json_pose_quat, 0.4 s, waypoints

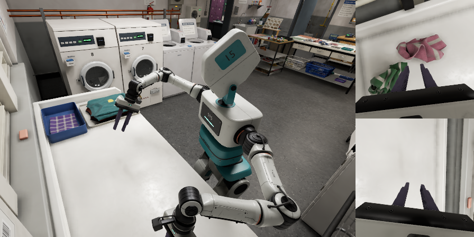R 602 -205 1061, 47 27 -84, 86 6 50, 39. L 533 474 1006, 26 15 -95, 19 -98 -10, 39. Base. Camera 627 686 1731, -33 -76 -57, -93 36 6
{"right": {"position": [0.602, -0.205, 1.061], "rotation": [0.090, 0.632, 0.722, 0.267], "gripper": 0.039}, "left": {"position": [0.533, 0.474, 1.006], "rotation": [0.065, -0.984, -0.090, -0.141], "gripper": 0.039}, "base": [0.000, 0.000, 0.000]}

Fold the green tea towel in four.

{"left": {"position": [0.530, 0.544, 0.980], "rotation": [0.070, -0.964, -0.224, -0.125]}}
